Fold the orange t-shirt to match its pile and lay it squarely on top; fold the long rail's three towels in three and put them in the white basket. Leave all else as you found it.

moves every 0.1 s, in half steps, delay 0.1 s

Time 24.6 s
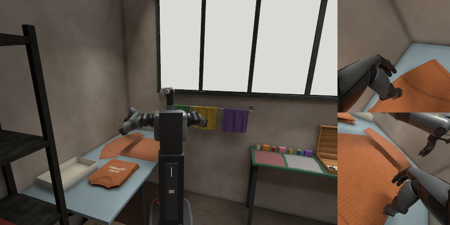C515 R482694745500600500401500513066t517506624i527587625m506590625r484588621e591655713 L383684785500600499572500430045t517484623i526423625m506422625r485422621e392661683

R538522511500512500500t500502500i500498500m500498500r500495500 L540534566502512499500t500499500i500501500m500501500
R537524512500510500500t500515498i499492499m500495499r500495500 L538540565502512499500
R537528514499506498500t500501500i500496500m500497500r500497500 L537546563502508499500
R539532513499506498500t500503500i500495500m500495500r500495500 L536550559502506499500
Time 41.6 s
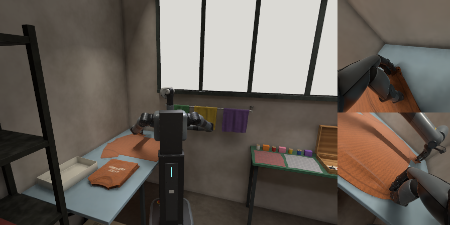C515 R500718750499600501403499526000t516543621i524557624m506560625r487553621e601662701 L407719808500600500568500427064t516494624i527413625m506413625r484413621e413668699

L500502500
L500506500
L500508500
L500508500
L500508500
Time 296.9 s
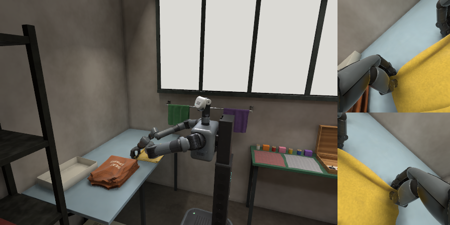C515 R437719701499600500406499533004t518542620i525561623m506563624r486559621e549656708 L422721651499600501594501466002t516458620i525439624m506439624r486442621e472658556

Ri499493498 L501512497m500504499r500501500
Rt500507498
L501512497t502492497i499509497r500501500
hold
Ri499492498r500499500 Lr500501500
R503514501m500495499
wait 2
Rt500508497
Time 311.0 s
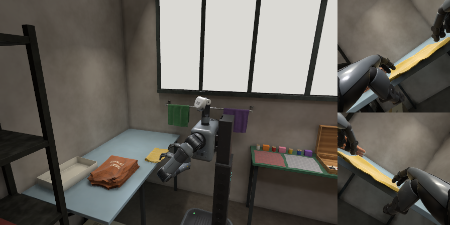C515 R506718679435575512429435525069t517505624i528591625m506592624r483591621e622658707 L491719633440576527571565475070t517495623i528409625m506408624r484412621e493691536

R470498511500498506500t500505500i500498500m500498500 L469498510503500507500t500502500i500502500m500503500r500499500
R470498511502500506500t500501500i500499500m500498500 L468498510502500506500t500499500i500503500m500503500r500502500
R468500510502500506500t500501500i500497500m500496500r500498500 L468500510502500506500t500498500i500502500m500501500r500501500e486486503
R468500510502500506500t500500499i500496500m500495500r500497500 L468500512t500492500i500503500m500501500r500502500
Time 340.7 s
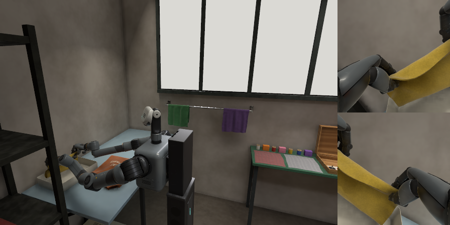C515 R299688606442581509425442531002t515536624i524553625m506556626r487547619e435662597 L280689562449581529575558468003t518462623i524442625m506443624r487449621e392670484

R505534496496500491500 L505536496496500491500
R511534496496500489500 L512534493496500489500
R517532494496502489500 L517530494496500489500
R521530492496502489500 L519530493496500489500e500510483
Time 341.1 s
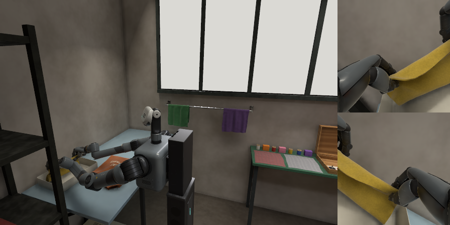C515 R300696606448585507421449533002t515535624i524553625m506556626r487547619e434663595 L282697561455585526579552467003t518462623i524442625m506443624r487449621e393670485

R523526493496500489500 L521528492496500489500
R522526491496500489500 L522526491493500488500
R523526493495500487500 L524528491493500488500
R524526491495500487500 L524526489495500487500
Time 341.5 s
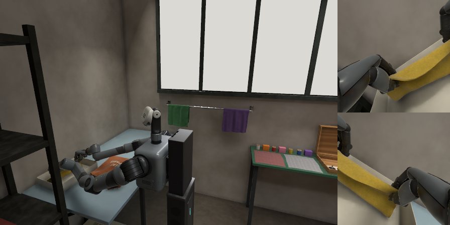C515 R305702604455589504417457535002t515535624i524553625m506555626r487547619e437665598 L287703559463590523583543465003t518462623i524443625m506443624r487449621e393673482

R526526490495500487500 L524526489495500487500
R526524490495500487500 L524522491495500487500m500506498
R524518491496500489500e509496518 L524518491496500489500
R523516493496500489500 L524516491496500489500
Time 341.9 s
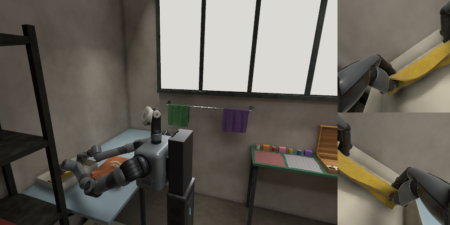C515 R311708601464593501413466536002t515535624i524553625m506555626r487547619e439666601 L293709557471594519587534464003t518463623i524443625m506443624r487449621e394676479

R519510495496500491500i499487495 L519512493496500491500
R515508494497500493500 L514508492495502493500
R509504496
Rm500491496
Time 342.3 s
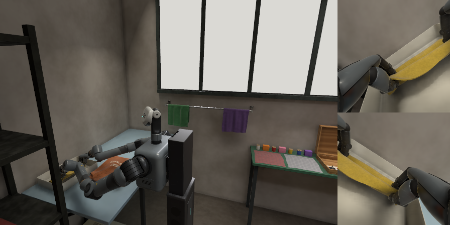C515 R315710600469595498412472537002t515535624i524553625m506555626r487547619e441666604 L297711555477596517588528462003t518463623i524443625m506444624r487449621e395678477

L500500500
hold
hold
R502500499r500501500 L504500499502498499500
R504500499t503518494i499491496m500494497r500503501 L506500498t501485495i499509497m500504499r500498500
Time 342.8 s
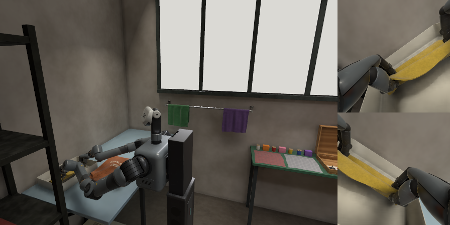C515 R315710600469595498412472537002t515535624i524553625m506555626r487547619e441666604 L297711555477596517588528462003t518463623i524443625m506444624r487449621e395678477

R506500500497500499500t502505498i500502499m500502498r499509501 L506500498t500499499i500498499m500496500r499491500
R506498498t501503500i500504500m500501499r499509501 L503498497499500498500t499502500i500498500m500497500
R504496499t501496500i501509500m500507499r499509500 L503496497t499509500i501492500m500491500r499489500
R503494501t501499500i500505500m500503500r500505501 L502494499t499506500i500496500m500496500r500496500
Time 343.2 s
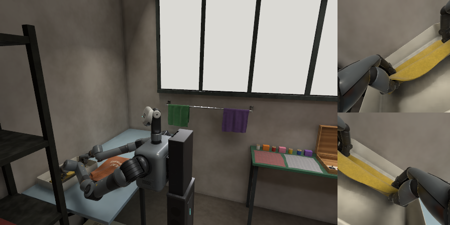C515 R316710599470595497411473538006t516535624i524557625m506558625r487555620e442666605 L298711555478596517589527463008t517465623i525441624m506440624r486441621e395679476

R500492500499498498500t501493499i501509499m500508499r499509501 L502494499t499510500i501492500m500492500r499493500
R500492500t501498500i500502500m500501500r500504501 L503492501t500503500i500498500m500498500r500497500
R500492500t500494500i501505500m500505500r499507500 L503492501499500498500t500506500i501494500m500494500r499492500
R502492499t500497500i500502500m500502500r500503500 L500494500t500502500i500498500m500498500r500496500
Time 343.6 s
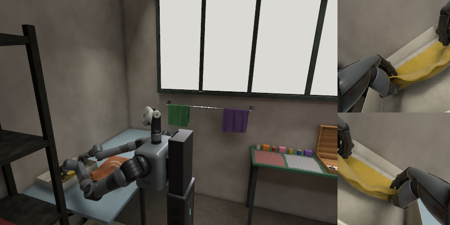C515 R317709599471596497411474537018t517530624i525564625m506564624r486563621e442665606 L298710555478596517589526463024t517474623i525434625m506433624r486434621e395679475

R499492498t500492500i501507500m500508500r499508500 L500492500t500507500i501492500m500493500r499492500
R500494500t500498500i500501500m500502500r500502500 L500492500t500502500i500498500m500498500r500498500
R500494500t500494500i501505500m500506500r499506500 L500492500t500507500i501493500m500493500r499494500
R502492499t500491500i501509500m500509500r499509500 L500492500t500510500i501490500m500490500r499490500
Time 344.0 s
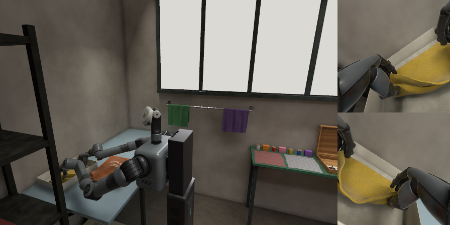C515 R317707599471596497411474537028t517524624i525569625m506569624r485569621e442665606 L298708555479596517589526463033t516478623i526428625m506428624r485428621e394678475

R502486499499500498500t500485500i501515500m500515500r499515500 L502488499499500498500t500515500i501485500m500485500r499486500
R502480499t500483500i502517500m500517500r498517500 L504480499t500518500i502483500m500483500r499484500
R501472497499500498500t500482500i502518500m500518500r498517500 L504472500t500515500i501486500m500486500r499486500
R506466498m500512500r499512500 L506468498499500498500
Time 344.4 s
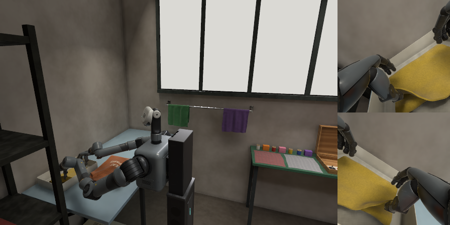C515 R317704599472596496411475537060t517509624i527585625m506586625r484586622e442663607 L299705555479596516589525463067t516495624i527411625m506411625r484412621e394677475

R506462500499500498500 L506460498
R508458499 L506456498499500498500
R507456497499500496500 L508458499499500496500
R506456500498500494500 L508458499498500494500
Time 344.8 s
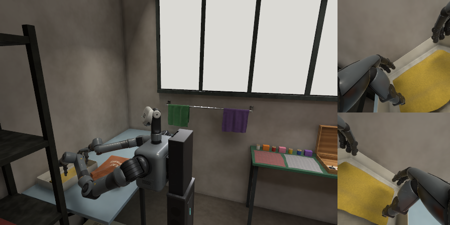C515 R319694599473596496410477537079t517499624i528595625m506595625r483595621e443659610 L300695554481597516590524463080t516502624i528405625m506405624r483405621e392675474

R506456500498500494500 L509456501498500494500e487478499
R509456501 L509456501
R509454501499500496500e500472511 L509456501499500496500
R509458501 L510456498499500496500
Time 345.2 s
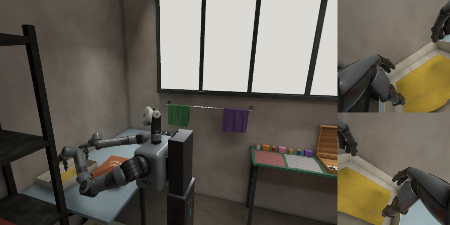C515 R320685599476597494410480538080t517499624i528595625m506595625r483595621e443656611 L302687554484598515590521462080t516502624i528405625m506405624r483405621e390672474

R509462501499500496500 L509460501499500496500
R507466502 L507466502
R504470500499500498500 L505472502499500498500
R504478500 L504478500
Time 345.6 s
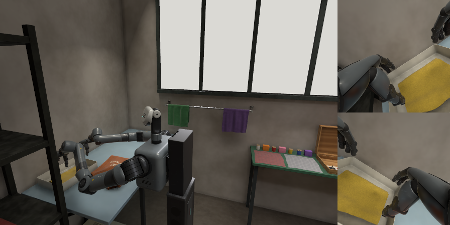C515 R322677599478597493409482538080t517499624i528595625m506595625r483595621e443651613 L304679554486598514591518462080t516502624i528405625m506405624r483405621e389668475

R502488499499500498500
L502496499
hold
hold
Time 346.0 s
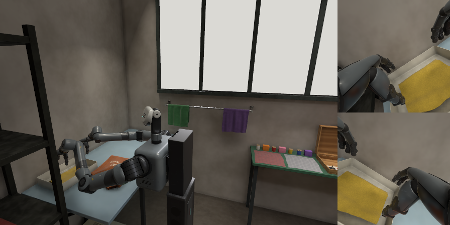C515 R322675599479598493409483538080t517499624i528595625m506595625r483595621e442650613 L304676554486598514591518462080t516502624i528405625m506405624r483405621e388667476

hold
B499500496
B498500487
R503500501 B497500476
R504500505 L503498503 B496500466
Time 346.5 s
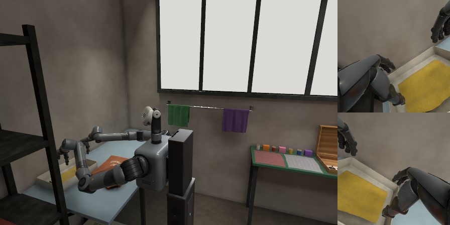C515 R324675601479598494410483539080t517499624i528595625m506595625r483595621e444650614 L305677557487598514590518461080t516502624i528405625m506405624r483405621e388667477

L504498505 B495500458
R503498503 B493500450
L501500502 B492500443
B492501437
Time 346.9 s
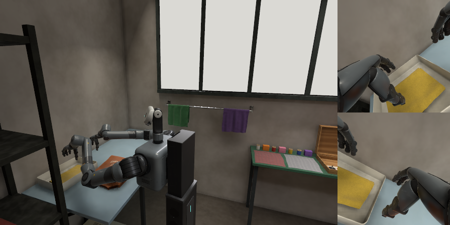C515 R339675620478598496415483550080t517499624i528595625m506595625r483595621e460650618 L315677579489598516585518450080t516502624i528405625m506405624r483405621e388667489

R503498501 L503498501 B491501431
B490501427
L503498501 B490501424
B489501421
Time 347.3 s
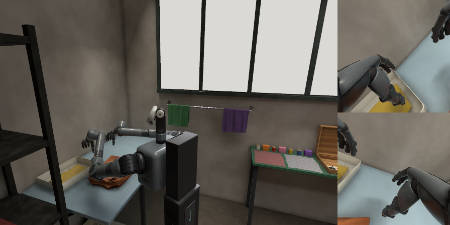C515 R370675648478598500427483566080t517499624i528595625m506595625r483595621e488650621 L337677612492598517573518434080t516502624i528405625m506405624r483405621e390667509

R502500499 B489501420
L502500499 B489501420
B489501419
B490501422
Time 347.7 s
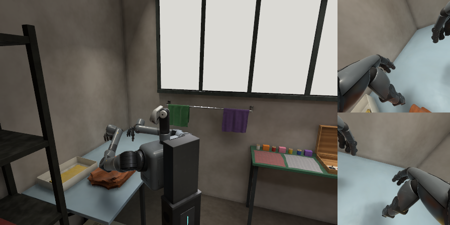C515 R413675671479598506445483582080t517499624i528595625m506595625r483595621e520650616 L373677644496598519555518418080t516502624i528405625m506405624r483405621e399667532

B490501426
B491501431
B491501436
R497498499 B492501442
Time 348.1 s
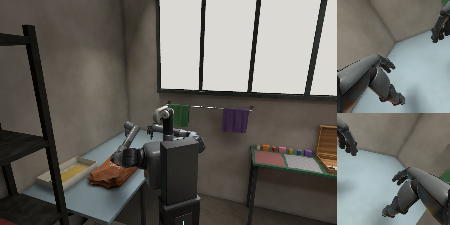C515 R457675683480598511466483592080t517499624i528595625m506595625r483595621e549650605 L412677666501598519535518408080t516502624i528405625m506405624r483405621e412667551

L497498499 B493501450
R497498499 B494501458
R496500500 L496500500 B496500466
B497500474
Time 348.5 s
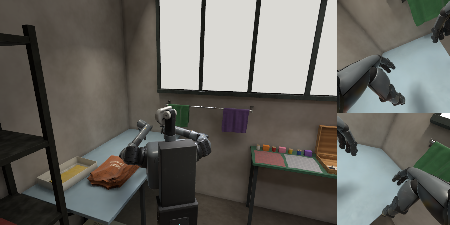C515 R489675685482597514481483597080t517499624i528595625m506595625r483595621e567650593 L442676676504598519519518404080t516502624i528405625m506405624r483405621e423667562

L496502500 B498500484
R496500500 L495502498 B499500492
B500500495
B500500488
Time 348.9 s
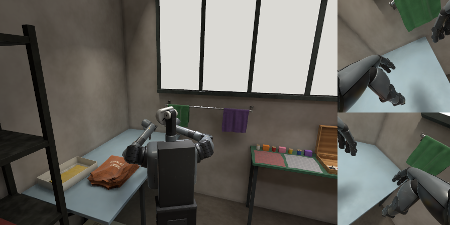C515 R500675685483597515486483598080t517499624i528595625m506595625r483595621e573650589 L452677678505598519514518403080t516502624i528405625m506405624r483405621e427667565

L500498500498500501500 B500500478
R506500500 L506498500 B500500467
R508500499 L509498501 B500500458
B500500450
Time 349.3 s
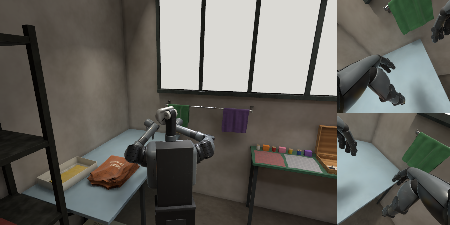C515 R510675685485598516492483598080t517499624i528595625m506595625r483595621e578650585 L462677681506598518508517402080t516502624i528405625m506405624r483405621e431667570

R502500499 B500500444
L502500499 B500500438
R502500499 B500500432
B500500427
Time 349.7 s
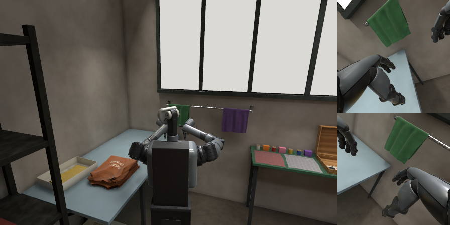C515 R544675681487598518509483598080t517499624i528595625m506595625r483595621e594650571 L496677685509598516491517402080t516502624i528405625m506405624r483405621e447667582

R504498499 B500500422
L502498499 B500500421
B500500419
B500500420
